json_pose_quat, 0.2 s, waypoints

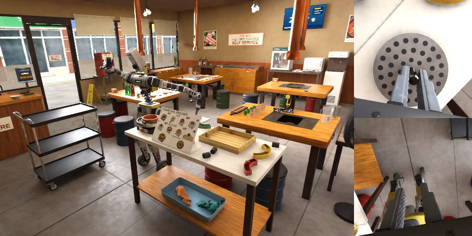R 381 -132 433, 1 0 -100, 0 -100 0, 24. L -110 648 55, 12 -23 -97, -87 -48 0, 13. Base. Camera 1735 1956 798, -72 -62 -33, -64 77 -3
{"right": {"position": [0.381, -0.132, 0.433], "rotation": [0.002, 1.000, -0.001, 0.004], "gripper": 0.024}, "left": {"position": [-0.110, 0.648, 0.055], "rotation": [0.069, 0.854, -0.503, 0.112], "gripper": 0.013}, "base": [0.000, 0.000, 0.000]}

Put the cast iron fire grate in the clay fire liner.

{"right": {"position": [0.381, -0.133, 0.432]}, "left": {"position": [-0.096, 0.641, 0.085], "rotation": [0.068, 0.856, -0.499, 0.113], "gripper": 0.000}}
